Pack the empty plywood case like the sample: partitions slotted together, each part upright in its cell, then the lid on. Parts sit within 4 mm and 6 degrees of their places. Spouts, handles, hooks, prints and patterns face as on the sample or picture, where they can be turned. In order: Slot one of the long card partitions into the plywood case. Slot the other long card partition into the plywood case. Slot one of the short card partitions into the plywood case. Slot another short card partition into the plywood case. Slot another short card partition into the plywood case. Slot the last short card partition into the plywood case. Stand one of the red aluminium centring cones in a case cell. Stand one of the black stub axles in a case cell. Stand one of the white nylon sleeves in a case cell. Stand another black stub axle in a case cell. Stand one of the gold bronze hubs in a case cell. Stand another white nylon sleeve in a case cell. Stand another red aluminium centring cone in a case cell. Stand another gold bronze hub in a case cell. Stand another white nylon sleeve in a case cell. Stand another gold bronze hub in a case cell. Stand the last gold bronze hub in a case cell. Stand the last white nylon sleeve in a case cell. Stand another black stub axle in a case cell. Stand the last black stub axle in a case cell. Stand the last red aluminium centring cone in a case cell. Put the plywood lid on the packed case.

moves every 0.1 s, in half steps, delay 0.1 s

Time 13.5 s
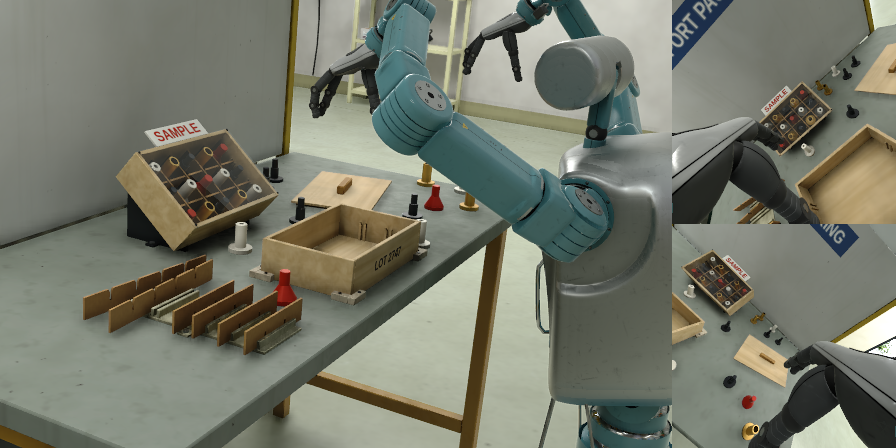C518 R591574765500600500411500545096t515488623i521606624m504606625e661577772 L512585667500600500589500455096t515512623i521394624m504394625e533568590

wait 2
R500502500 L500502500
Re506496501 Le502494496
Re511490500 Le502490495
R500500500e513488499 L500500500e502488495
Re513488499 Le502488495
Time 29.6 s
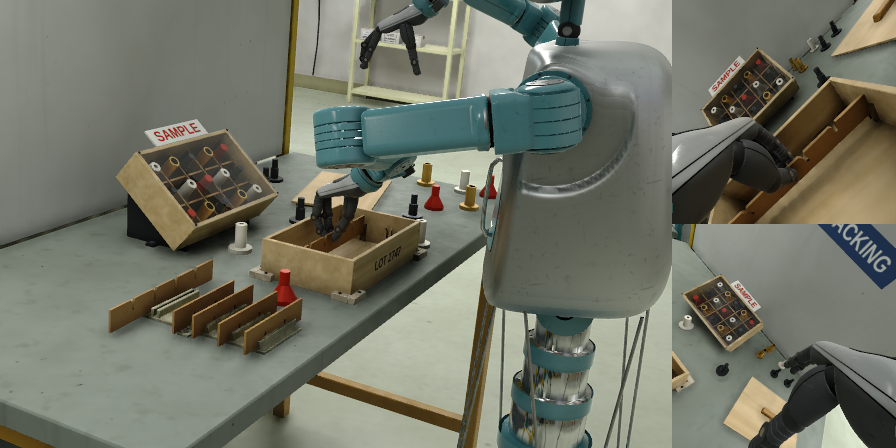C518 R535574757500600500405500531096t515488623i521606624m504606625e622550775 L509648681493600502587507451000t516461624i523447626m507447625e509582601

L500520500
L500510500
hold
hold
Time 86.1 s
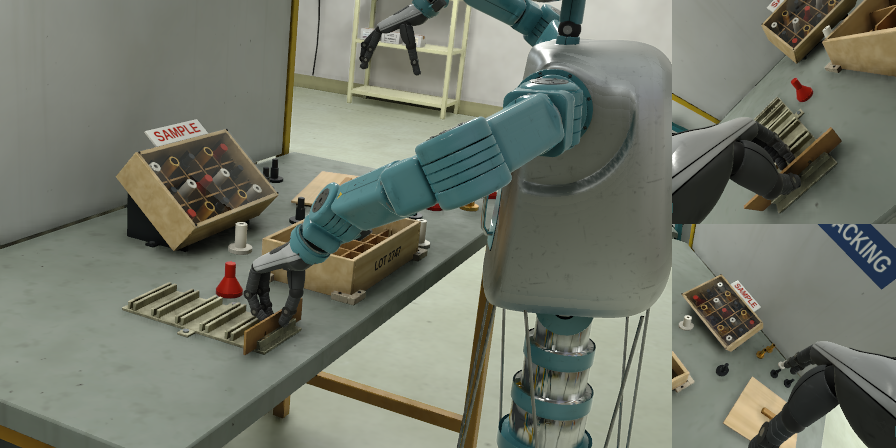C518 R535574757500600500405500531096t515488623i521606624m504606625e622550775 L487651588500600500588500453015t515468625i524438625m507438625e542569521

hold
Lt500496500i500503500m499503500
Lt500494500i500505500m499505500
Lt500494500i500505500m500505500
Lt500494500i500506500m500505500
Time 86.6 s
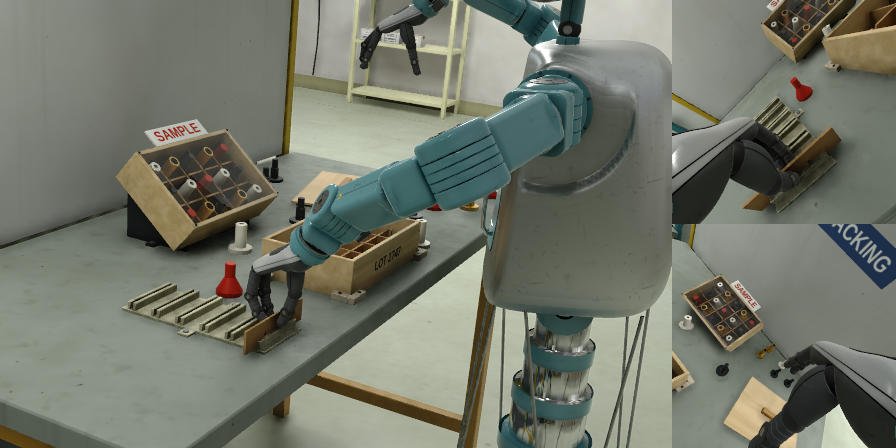C518 R535574757500600500405500531096t515488623i521606624m504606625e622550775 L487651588500600500588500453006t515463625i524443626m506442625e542569521

Lt500494500i500506500m500505500
Lt500495500i500506500m500505500
Lt500494498i500503499m500502499
Lt501487495i498506497m500504497
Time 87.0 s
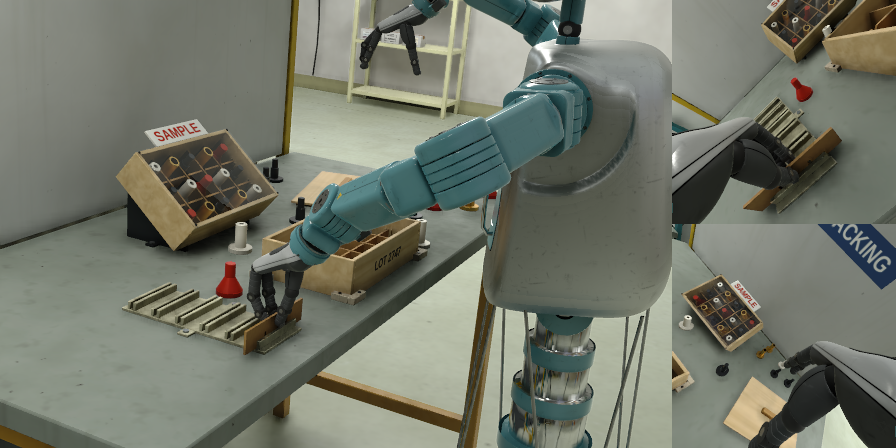C518 R535574757500600500405500531096t515488623i521606624m504606625e622550775 L487651588500600500588500453000t515461626i524446627m506446626e542568521

Lt502479491i497508495m499507495
Lt502479491i497510495m499509495
hold
hold
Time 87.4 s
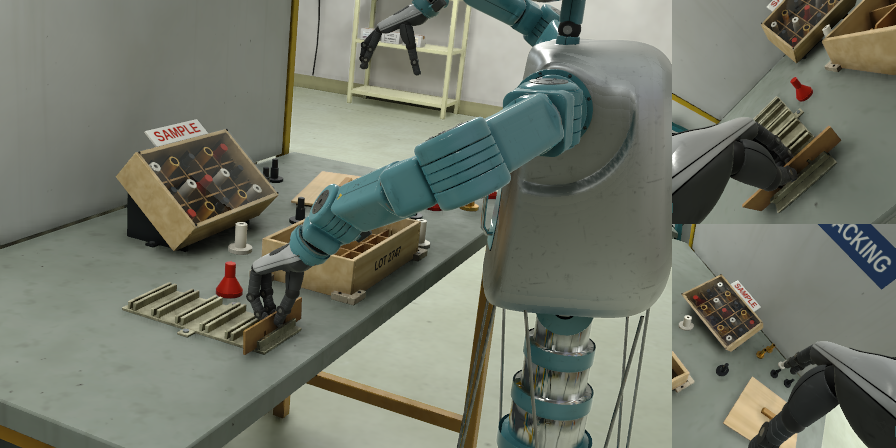C518 R535574757500600500405500531096t515488623i521606624m504606625e622550775 L487651588500600500588500453000t515459624i523445625m506445625e542569521

L500492500
L500484500
L501474503
L501468507500502500500
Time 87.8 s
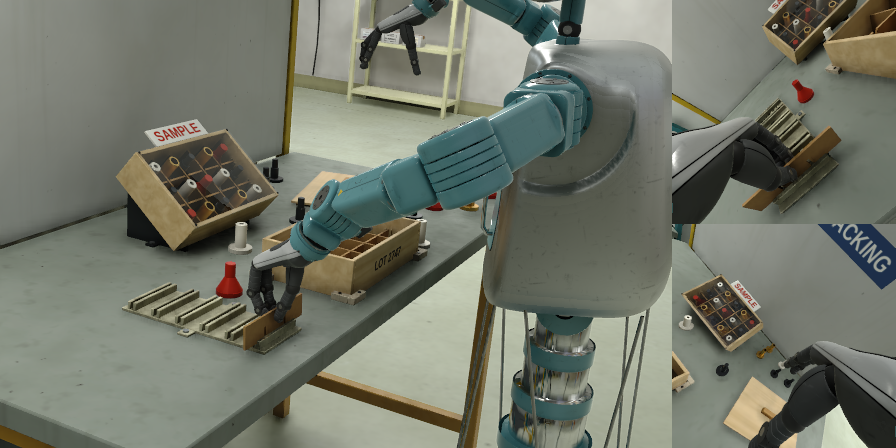C518 R535574757500600500405500531096t515488623i521606624m504606625e622550775 L487648588500600500588500453000t515459624i523445625m506445625e543568521

L504470519500512500500
L508478532499522502500
L511480544499530502500e481488509
L514478552501534503500
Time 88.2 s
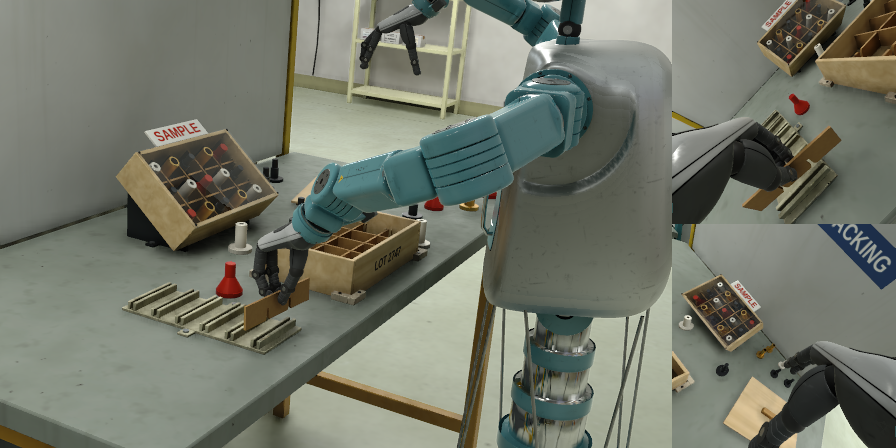C518 R535574757500600500405500531096t515488623i521606624m504606625e622550775 L489642595499600500580501440000t515459624i523445625m506445625e542566521

L512476556501536503500
L514478557499536502500
L514478557499536502500
L515478555500536500500
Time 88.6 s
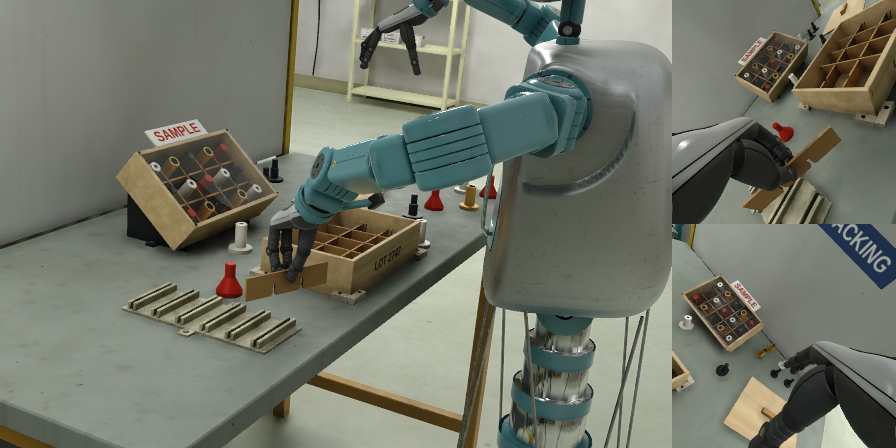C518 R535574757500600500405500531096t515488623i521606624m504606625e622550775 L492637607497600500561502421000t515459624i523445625m506445625e536564525

L515478555502536501500
L514478557501536503500
L514478557501536503500
L514480557499536502500
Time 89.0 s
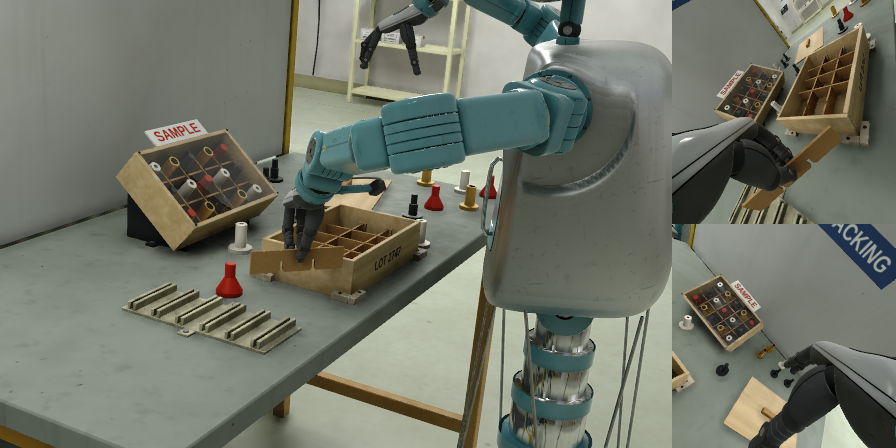C518 R535574757500600500405500531096t515488623i521606624m504606625e622550775 L495633619496600501538503407000t515459624i523445625m506445625e529561532

L514484557499536502500e462480540
L513486554501536503500e464478541
L515490555502534501500
L513492554502534501500
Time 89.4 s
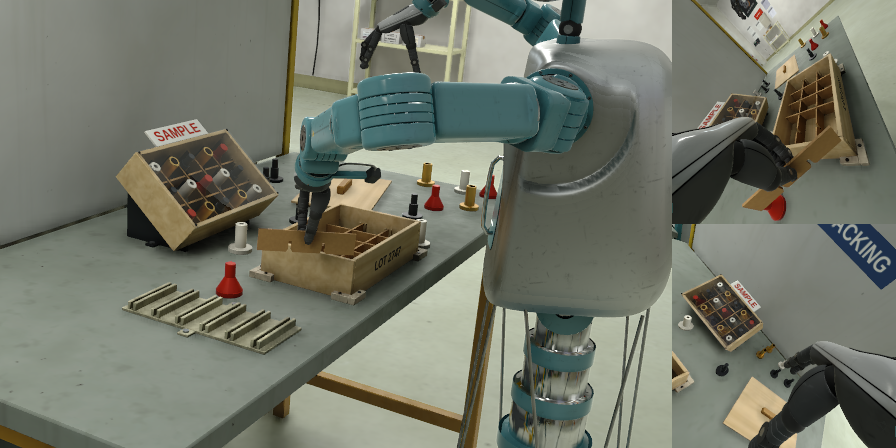C518 R535574757500600500405500531096t515488623i521606624m504606625e622551775 L499630631495600503512503401000t515459624i523445625m506445625e521558541

L513494554501536503500
L515496555501536503500
L514496557504536502500
L512498556504536502500
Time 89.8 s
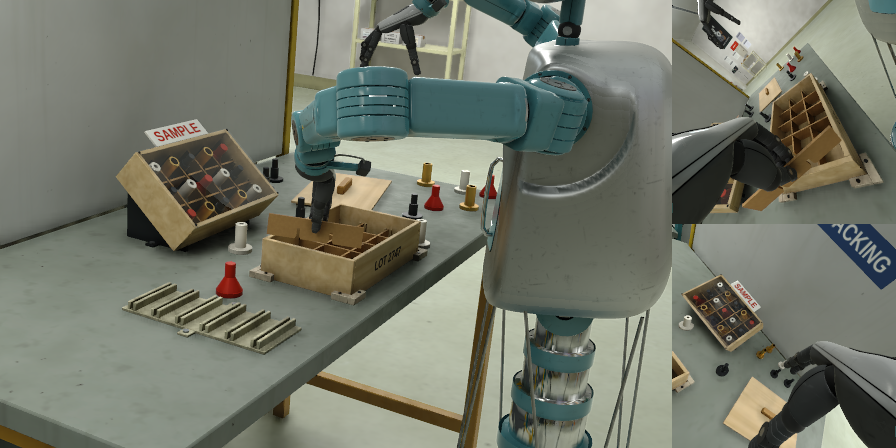C518 R535574757500600500405500531096t515488623i521606624m504606625e622550775 L502628643495600505485505401000t515459624i523445625m506445625e514559551

L513498554501536503500
L514498552501534503500e477510557
L513500545502530501500
L510500537502524501500
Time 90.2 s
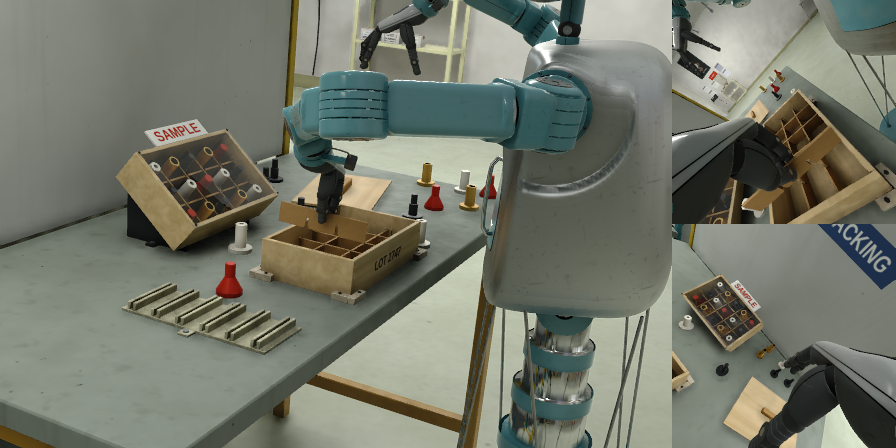C518 R535574757500600500405500531096t515488623i521606624m504606625e622550775 L505628655495600508460505408000t515459624i523445625m506445625e509562563

L505506522502516501500
L501506512502508501500
hold
hold
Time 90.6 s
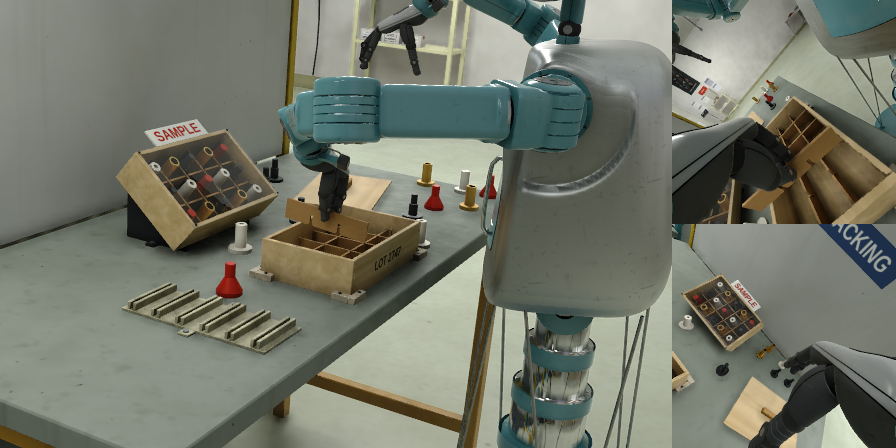C518 R535574757500600500405500531096t515488623i521606624m504606625e622550775 L506629658495599509453506412000t515459624i523445625m506445625e508564567

L500502500
hold
L500500500
hold
L501500498
L500504496499500502500
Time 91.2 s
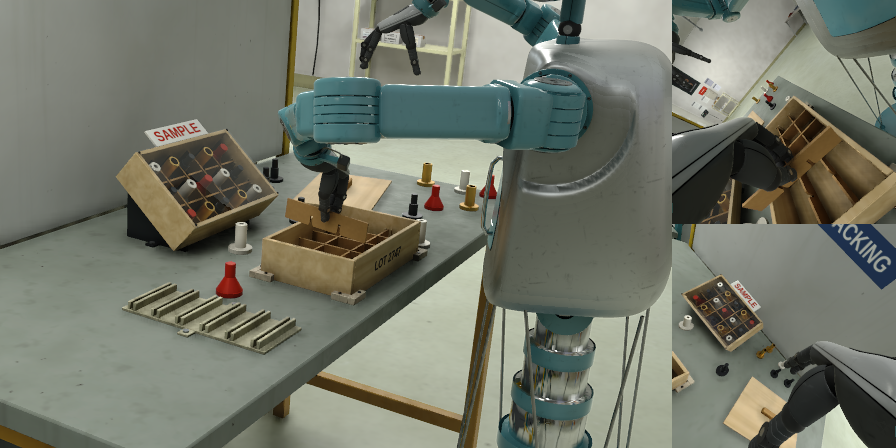C518 R535574757500600500405500531096t515488623i521606624m504606625e622550775 L506629658495599509453506412000t515459624i523445625m506445625e508564566

L500508496
L499510497
L501514498
L500516500
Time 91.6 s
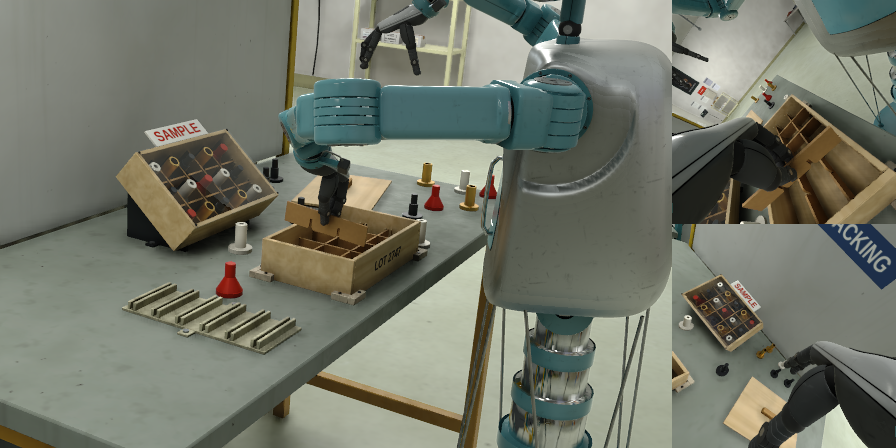C518 R535574757500600500405500531096t515488623i521606624m504606625e622550775 L506631657495599509453505412000t515459624i523445625m506445625e508565566

L500516500
L503516499
L503516499
L503516499
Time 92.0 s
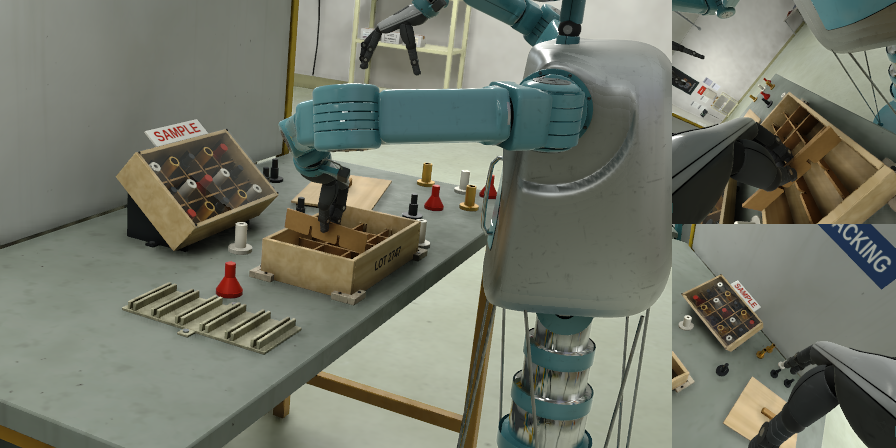C518 R535574757500600500405500531096t515488623i521606624m504606625e622550775 L506635657494599509453505412000t515459624i523445625m506445625e508567566

L497518501499500497500
L495522502495500491500
L497520503496500489500e495510515
L497518503497500492500
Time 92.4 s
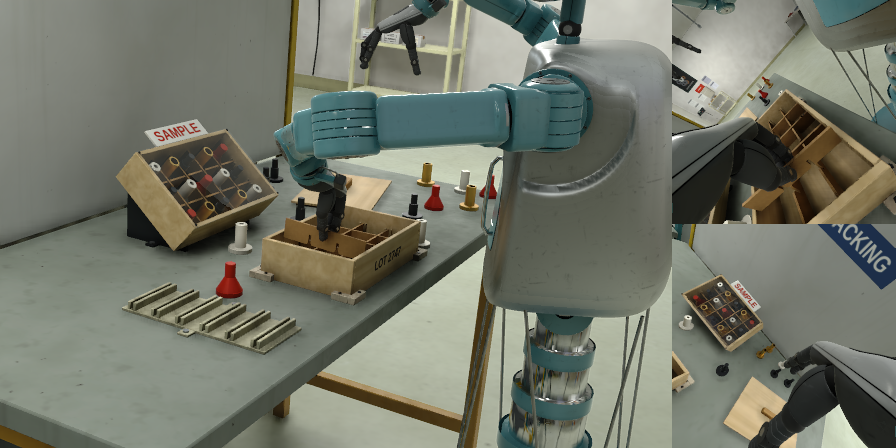C518 R535574757500600500405500531096t515488623i521606624m504606625e622550775 L505639657499600507453506412000t515459624i523446625m506445625e508570569

L497518501496500494500
L500518500
L500518500
L500518500
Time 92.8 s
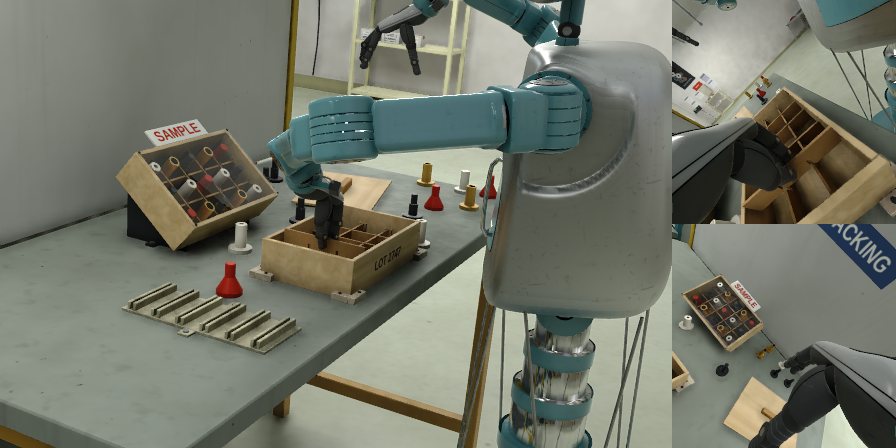C518 R535574757500600500405500531096t515488623i521606624m504606625e622550775 L505643657502600505454505412000t515459624i523446625m506445625e507572571

L500518500
L498516499t503482493
L498516499
L500516500
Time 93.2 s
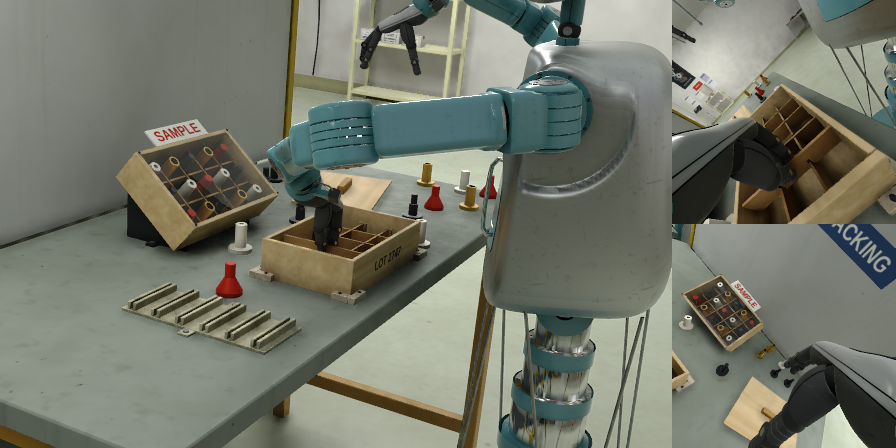C518 R535574757500600500405500531096t515488623i521606624m504606625e622550775 L505646658502600505454505412000t515459624i523446625m506445625e508574571

L500518500
L501520498
L501518498
L500516500
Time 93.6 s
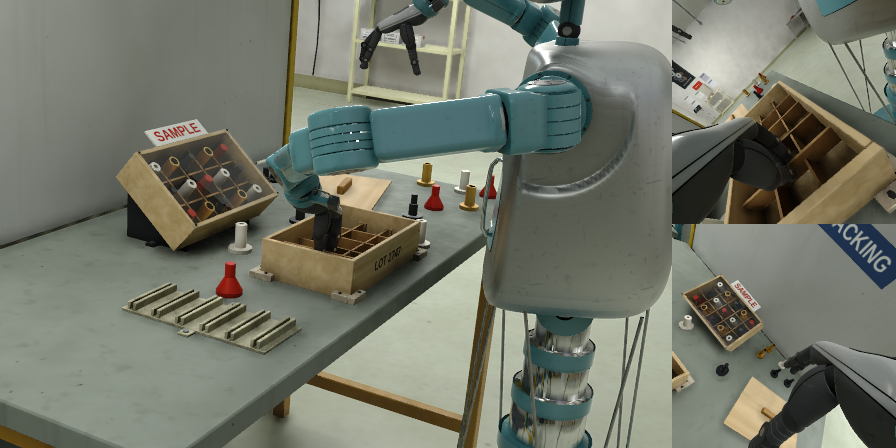C518 R535574757500600500405500531096t515488623i521606624m504606625e622550775 L505649657502600505454505412000t515459624i523446625m506445625e508576571

L500514500
L500510500
L500506500
hold
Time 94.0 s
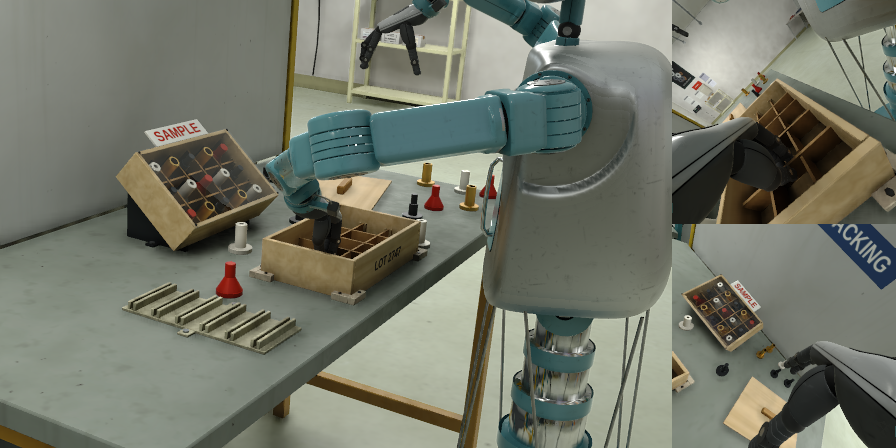C518 R535574756500600500405500531096t515488623i521606624m504606625e622550775 L505651657502600505454505412000t515459624i523446625m506446625e508577572

hold
L500506500t501490497i499505498m500505498
Lt499500500i500500501m500501500
L500508500t500501500i500499500m500499500
Lt500501500i500498500m500498500
Lt500501500i500497500m500497500
Lt500502500i500497500m500497500
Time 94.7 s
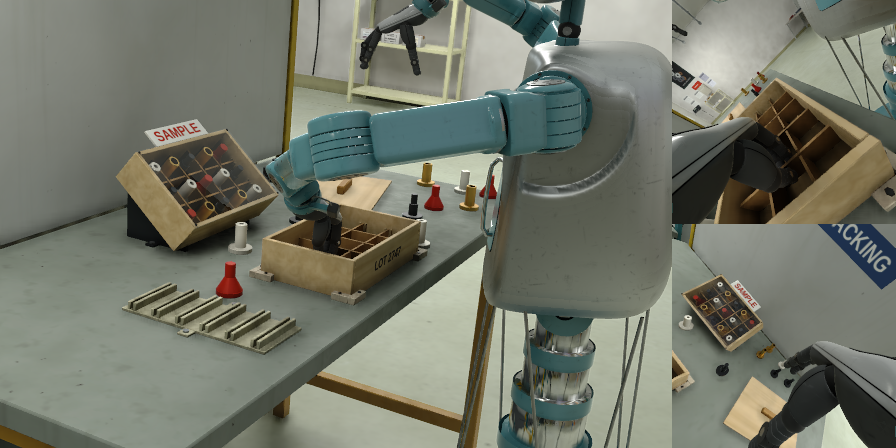C518 R535574757500600500405500531096t515488623i521606624m504606625e622550775 L505652658502600505454505412003t515462625i523443626m507443625e508578572

Lt500508499i500495499m500494500
Lt501507499m500496500
Lt500505500i500497500
hold
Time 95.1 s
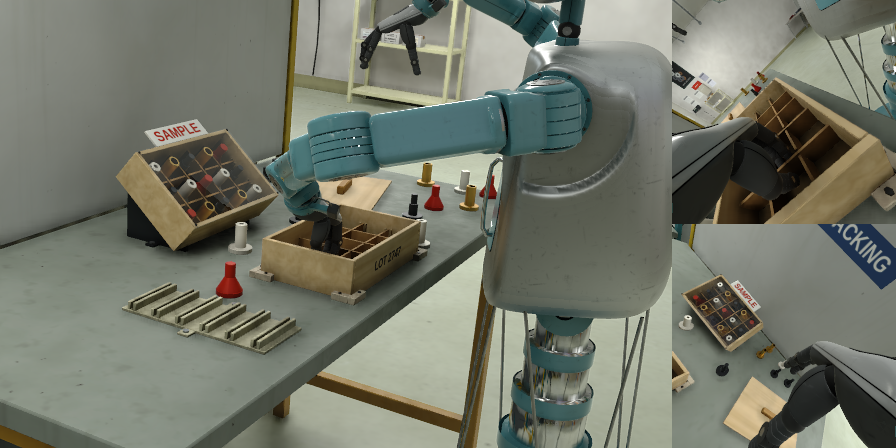C518 R535574757500600500405500531096t515488623i521606624m504606625e622550775 L505652658502600505454505412016t515469625i523438625m507438625e508578572

hold
Ri501500500m501500500
Ri502500500m502500500
Ri502500500
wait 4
R505508504500494500500t500503501i500494501m500497500 L500486500
R509518509500488500500t500508501i500488501m500491500 L499468497
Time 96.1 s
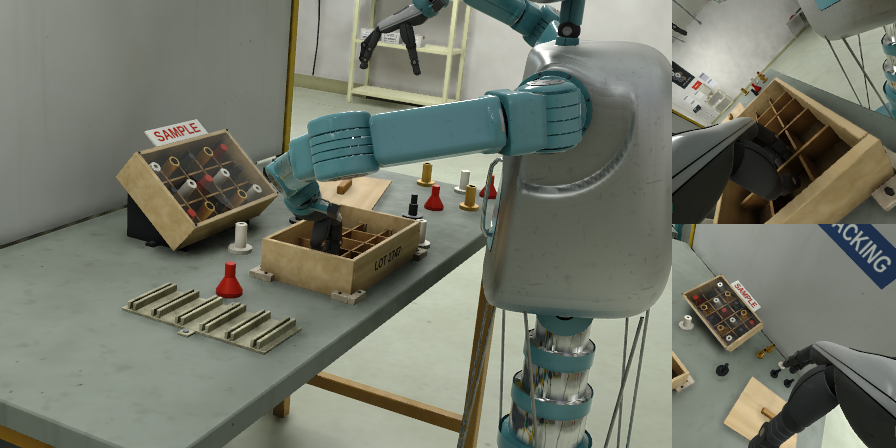C518 R535574757500600500405500530096t515488623i523605624m506606625e622551775 L505652657502600505454505412016t515469625i523438625m507438625e508577572

R516530514500480500500t500511501i501486501m500488500 L498448495e498466490
R522540519501472498500t500512500i501488500m500488500 L497436488e499456482
R526546525499466497500t500511500i500489500m500488500 L489438465497500501500
R528550526499464497500t500512500i500489500m501488500 L483446440
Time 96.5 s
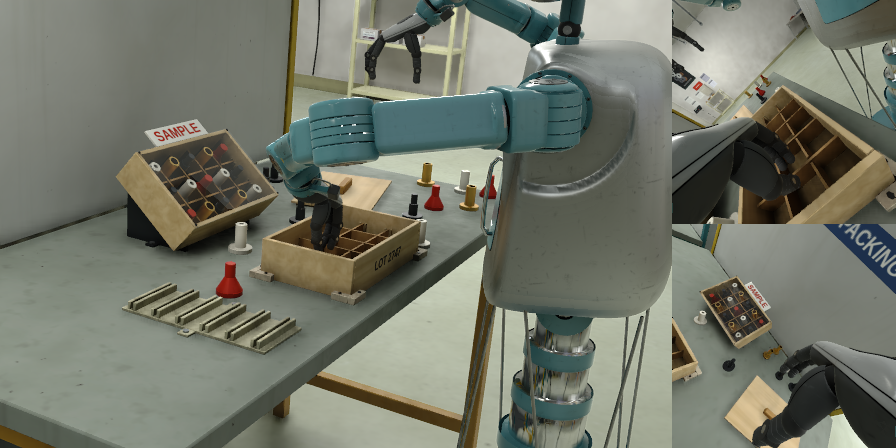C518 R539581760501600501401501513074t515501624i524588626m506593625e630557775 L504640655502600505454505412016t515469625i523438625m507438625e508569567

R528550526501462498500t500513500i500489500m501488500 L476460421497500501500
R528550526501462498500t500512500i500488500m500488500 L473474413
R526550525501462498500t500511500i500488500m500488500 L474480412496502500500e527486440
R526550525501462498500t500510500i500494500m500488500 L476480412e525484448
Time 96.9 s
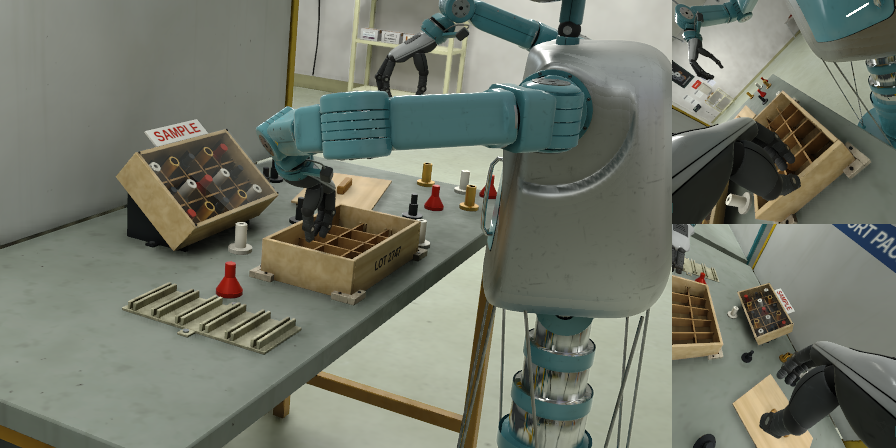C518 R545592766502600501401502485045t515516624i524574626m506577625e637563774 L499632638501600503454503411016t515469625i523438625m507438625e513566553

R528550526501464498500t500509500i500494500m500495500 L476482421496500500500e525488454
R528550526501464498500t500503500m500495500 L480486432e524494460
R528550526502462496500t500504500 L485488450497500501500e519494473
R528550526502462496500t500502499i500498499 L490494467
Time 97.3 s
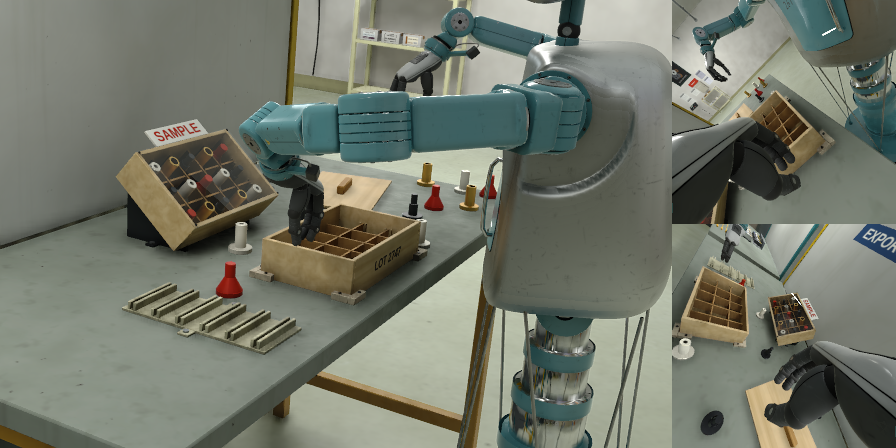C518 R551603771503600502409504459028t515524625i524567626m507568625e640565773 L494628622500600501453501412016t515469625i523438625m507438625e518564544

R528552526501462498500t500507499i499496499m500496499 L494498484
R528552526503462499500t500501500i500499500m500499500
R528550526503462499500t500503499i500499500m500498499
R528550526503462499500t500499500i500502500m500501500
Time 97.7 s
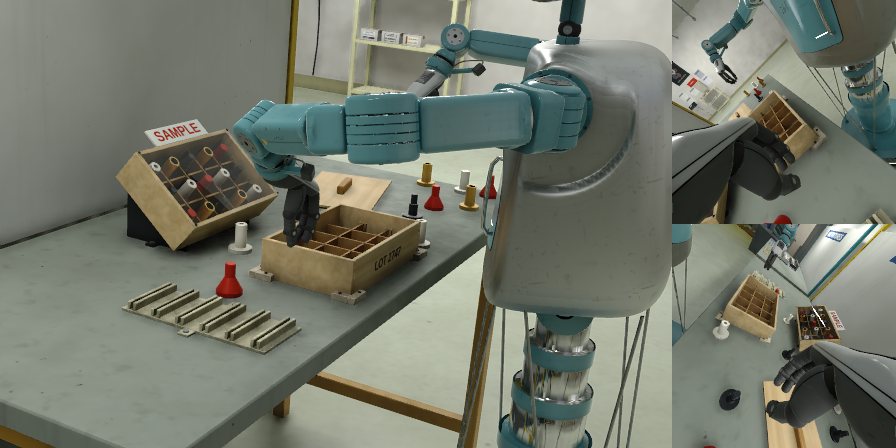C518 R557614777504600504424505435021t515528624i524564625m507565625e639565773 L493628619500600500453500412016t515469625i523438625m507438625e519564543

R528550526503462499500i500502500
R528550526503464499500t500498501
R526550525503464499500
R526550525503462499500
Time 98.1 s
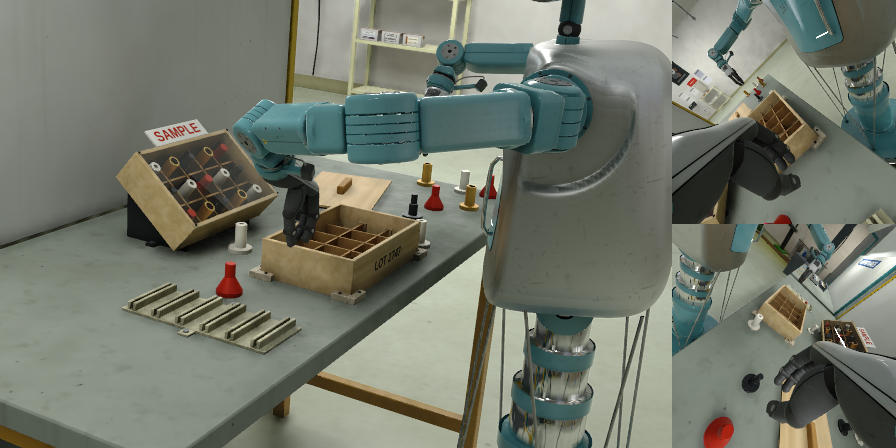C518 R563625782503600506445506417023t515528624i524566625m507566625e635565774 L493628619500600500453500412016t515469625i523438625m507438625e519564543

R529550524503462497500
R527546523503464499500
R522538521501472498500
R516530514501478498500
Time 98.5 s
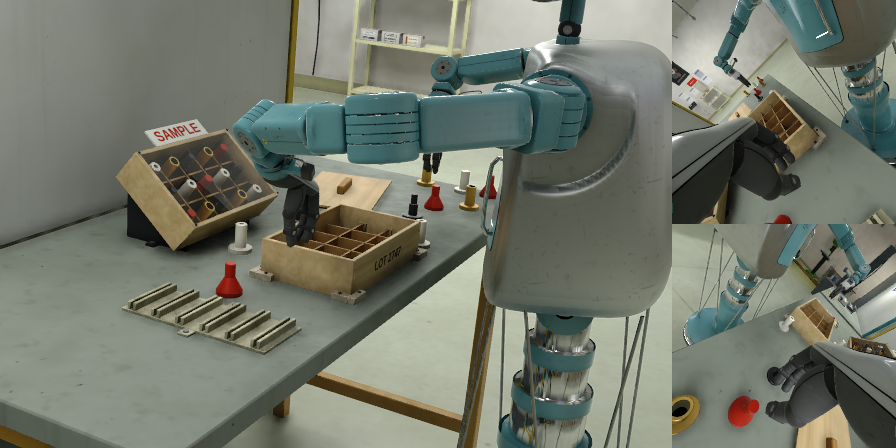C518 R569636787502600508470508405024t515527624i524566625m507566625e630565775 L493628619500600500453500412016t515469625i523438625m507438625e519564543

R509524509503486499500
R505518504
hold
R500502500500500500500
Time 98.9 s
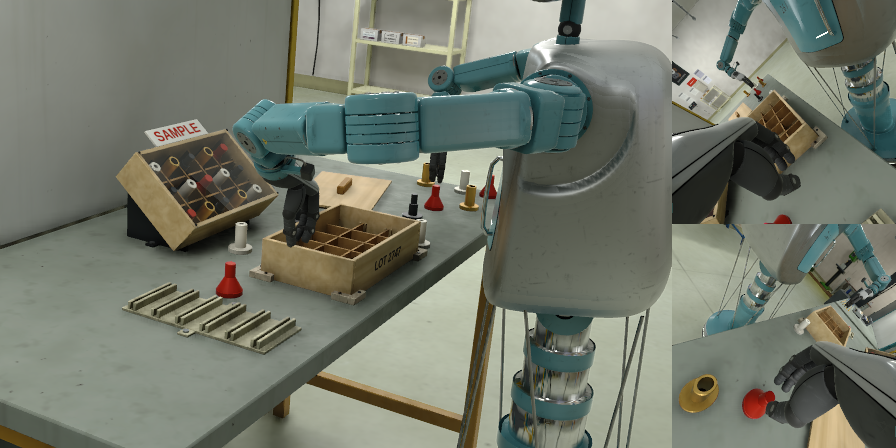C518 R571640789502600509478509403024t515527624i524566625m507566625e628565776 L493628619500600500453500412016t515469625i523438625m507438625e519564543

hold
hold
R500514500
R500526500
R500530500
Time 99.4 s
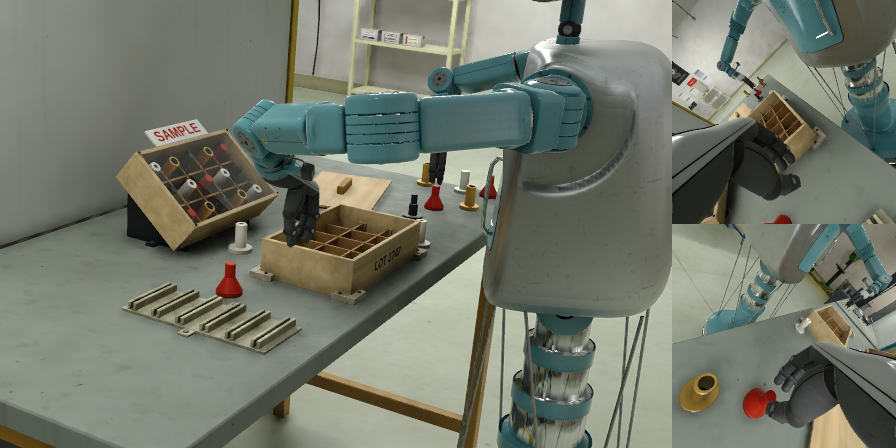C518 R571642789502600509478509403024t515527624i524566625m507566625e627566776 L493628619500600500453500412016t515469625i523438625m507438625e519564543

R500526500
R498516499
hold
hold
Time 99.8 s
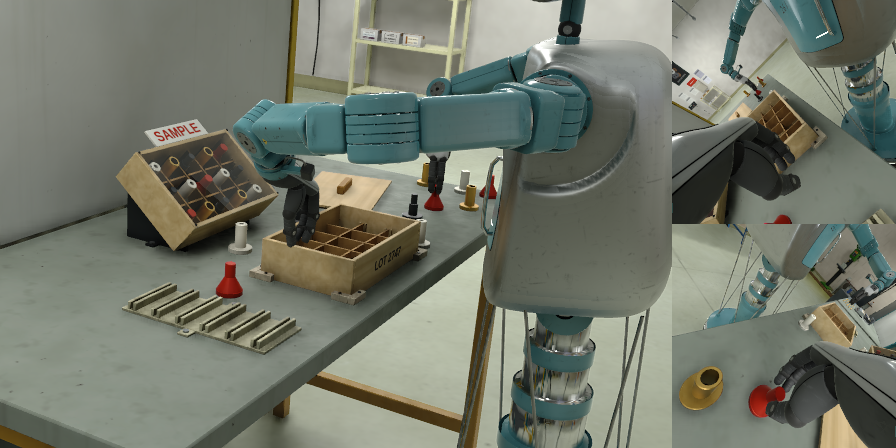C518 R571647789502600509478509403024t515527624i524566625m507566625e625566776 L493628619500600500453500412016t515469625i523438625m507438625e519564543

Rt500504500i500498500m500498500
Rt500506500i500496500m500496500
Ri500496500m500496500
Rt500505500i500496500m500496500
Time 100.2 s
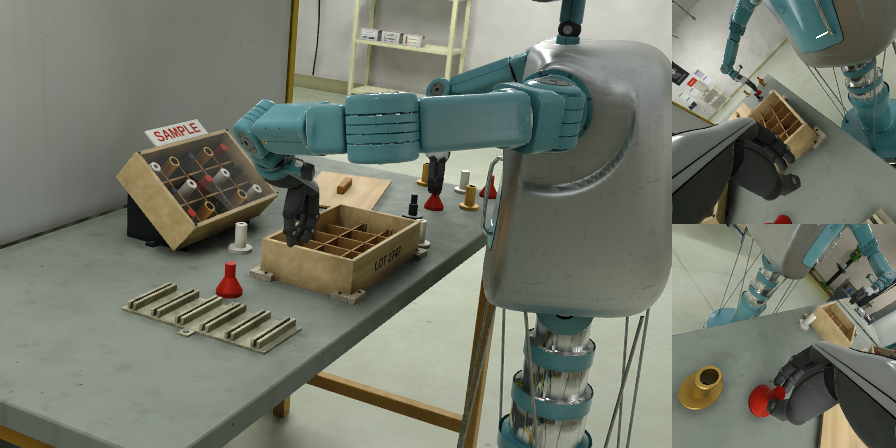C518 R571647789502600509478509403016t515532625i524563625m507562625e625566776 L493628619500600500453500412016t515469625i523438625m507438625e519564543

Rt500505500i500496500m500496500
Rt500499500i500501500m500498500
Rt500504498i500499499
Rt501509497i499497499m500498498
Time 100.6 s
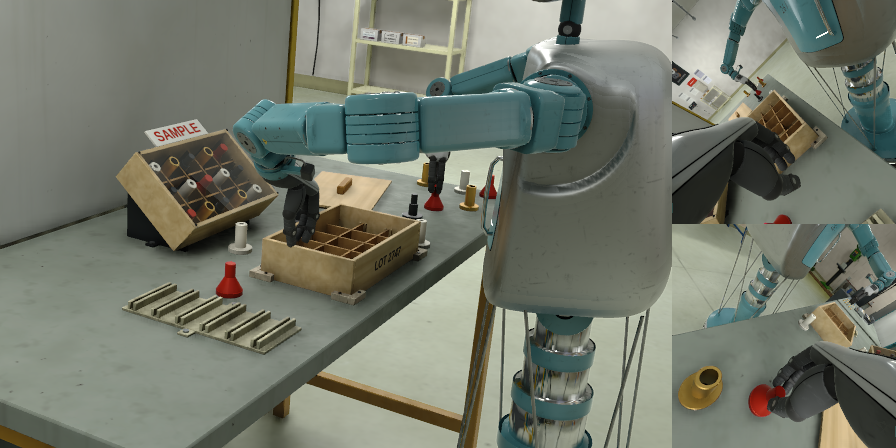C518 R571647789502600509478509403014t515532625i524562625m507561626e625566776 L493628619500600500453500412016t515469625i523438625m507438625e519564543

Rt501507498i500497499m500498499
hold
Rt500505499
hold
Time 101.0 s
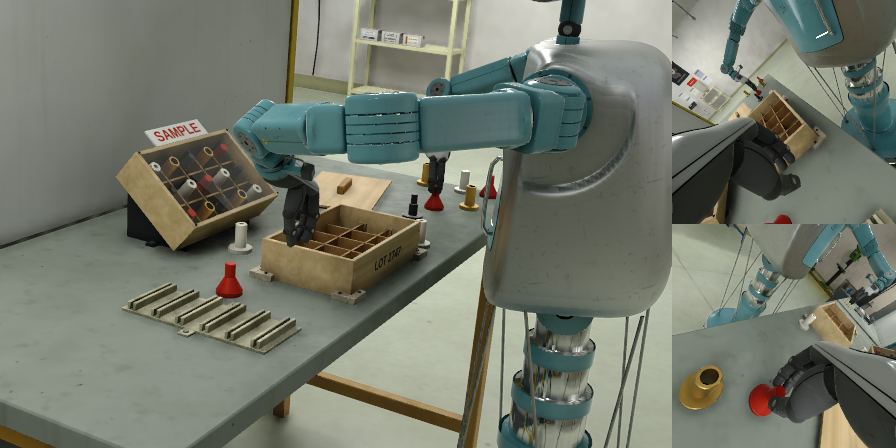C518 R571647789502600509478509403013t515533624i524561625m507561625e625566776 L493628619500600500453500412016t515469625i523438625m507438625e519564543

hold
R500492500
R498484499t501506498
R492472488500498500500t501507498i499497499m499496498
